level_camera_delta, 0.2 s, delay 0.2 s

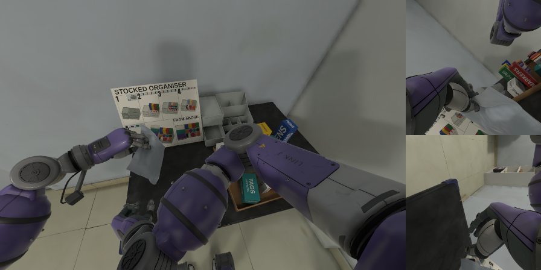R -179 455 100, 0 63 78, -94 26 -21, 24, tips 15 27 125, 24 66 125, 6 67 126, -10 40 66. L -187 359 256, 42 75 52, -67 64 -37, 0, tips 14 -41 126, 26 -49 125, 7 -51 126, -10 -43 56. Base. Head -11 50. Camera 1319, 0 77 64, 100 0 0

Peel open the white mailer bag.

R499500502501502500499t500500500i500500500r500500501 L500501500500500500500t502477491i495510496m498511494r500501500 B500500500
